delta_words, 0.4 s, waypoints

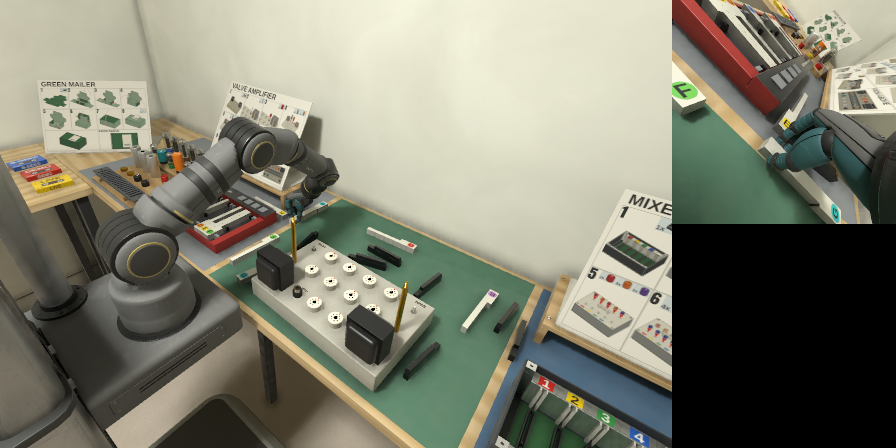R -102 589 909, -1 100 0, -78 -1 62, 14, tips 13 27 106, 18 54 107, 3 53 107. Base. Camera 610, 3 56 83, 100 -5 0

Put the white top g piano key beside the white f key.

R left 1 up 10 tipaway 0 close 13t499517495i500492498m501489495 B500501500
